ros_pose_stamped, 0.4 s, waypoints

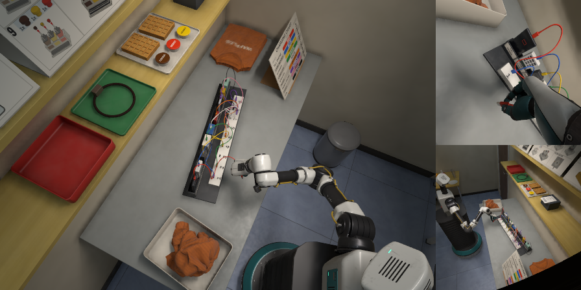R 426 -415 106, -18 -24 -95, 97 11 -21, 0, tips 15 39 125, 16 57 126, 7 45 62, -10 43 56, -22 42 51. Base. Camera 471 79 1352, 7 -45 -89, -98 -19 2
pose: {position: {x: 0.4263, y: -0.4155, z: 0.1056}, orientation: {x: 0.648, y: 0.746, z: -0.153, w: 0.012}}
gripper: {position: 0.0000}
thumb: {thumb_x: 0.0153, thumb_y: 0.0392, thumb_z: 0.1248}
index: {index_x: 0.0165, index_y: 0.0569, index_z: 0.1262}
middle: {middle_x: 0.0065, middle_y: 0.0454, middle_z: 0.0625}
ring: {ring_x: -0.0102, ring_y: 0.0432, ring_z: 0.0559}
little: {little_x: -0.0217, little_y: 0.0416, little_z: 0.0506}
base: {forward: 0.0000, left: 0.0000, turn_left: 0.000}

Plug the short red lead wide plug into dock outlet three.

pose: {position: {x: 0.4414, y: -0.4991, z: 0.1003}, orientation: {x: 0.690, y: 0.684, z: -0.192, w: 0.140}}
thumb: {thumb_x: 0.0171, thumb_y: 0.0542, thumb_z: 0.1199}
index: {index_x: 0.0188, index_y: 0.0420, index_z: 0.1212}
middle: {middle_x: 0.0065, middle_y: 0.0454, middle_z: 0.0624}
ring: {ring_x: -0.0103, ring_y: 0.0435, ring_z: 0.0557}
little: {little_x: -0.0213, little_y: 0.0416, little_z: 0.0506}
base: {forward: -0.0002, left: 0.0000, turn_left: 0.000}
